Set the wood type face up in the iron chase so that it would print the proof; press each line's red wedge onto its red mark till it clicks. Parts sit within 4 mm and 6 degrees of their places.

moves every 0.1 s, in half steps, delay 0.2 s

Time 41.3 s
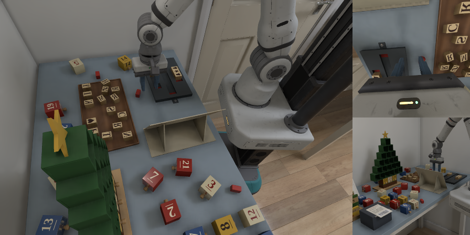C553 R481634382500600501406500467039e547509391

R423522412
R440524429
R459522452
R477514473
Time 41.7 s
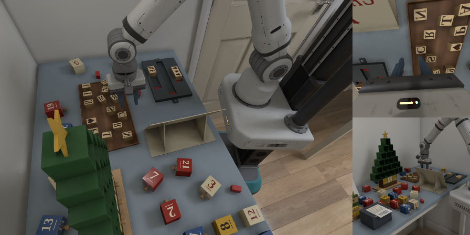C553 R466637365501600500406501466039e534518382

R491506489
R496500498
hold
hold
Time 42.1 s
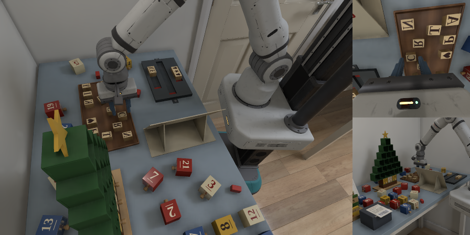C553 R463639361500600500406500466039e531520380

R500512502
R502522502
R502528502
R500524500
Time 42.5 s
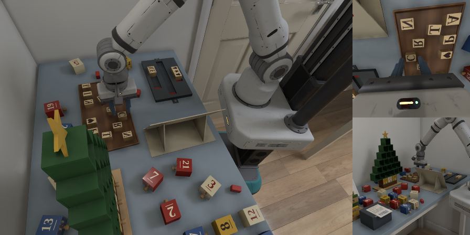C553 R463641361500600500406500466039e530521380

R500518500
R500510500500500500461
R500504500
hold
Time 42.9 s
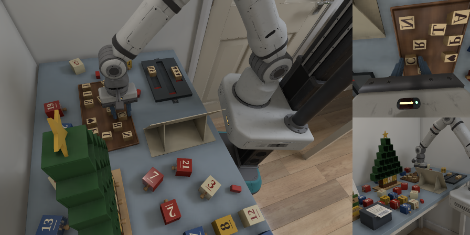C553 R463645361500600500406500466039e528523379

hold
hold
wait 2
R500492500
R502482500
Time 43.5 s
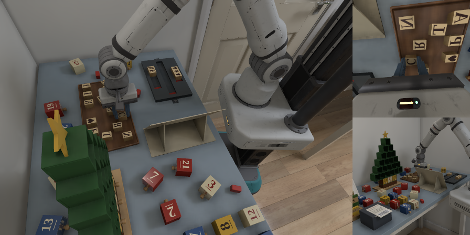C553 R463645361500600500406500466029e528523379

R502464502
R504450506
R507442522
R516448543
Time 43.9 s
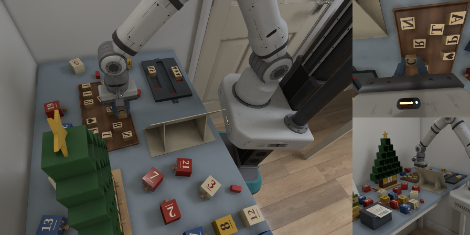C553 R463639362500600500406500466029e532520381

R528464576
R538480600
R543492619
R545496625502502500500
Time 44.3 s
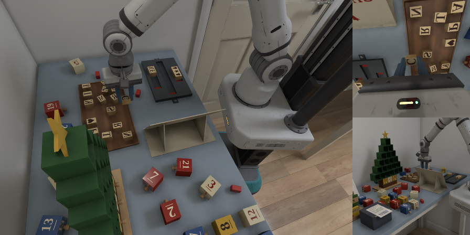C553 R468631375500600499406500466029e539514388

R547500627
R549500627
R547500627
R547500629
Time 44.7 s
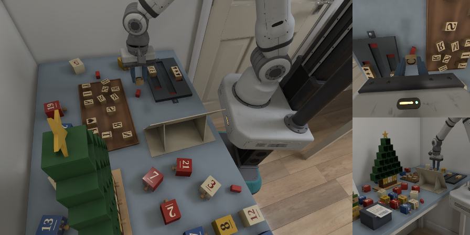C553 R478631401500600500406499467029e546509398

R547506627502502498500
R545512625
R542520615
R536526600500500500500
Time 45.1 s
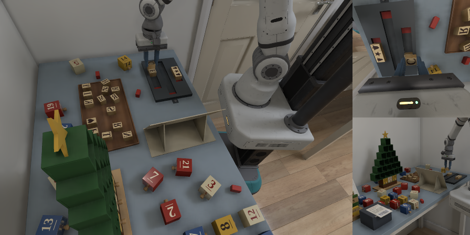C553 R487632426500600500405500468029e551508408

R528524574
R517518549
R507510522
R502504508
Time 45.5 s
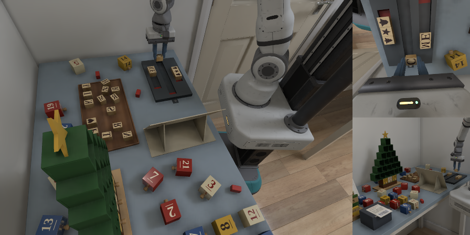C553 R493637442500600499405500468029e550509416

hold
hold
R500510500
R500520500
R500526500
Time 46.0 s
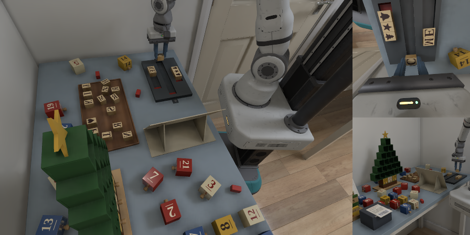C553 R494637443500600500405500468029e550510416

R500526500
R500522498
R500518500
R500512502
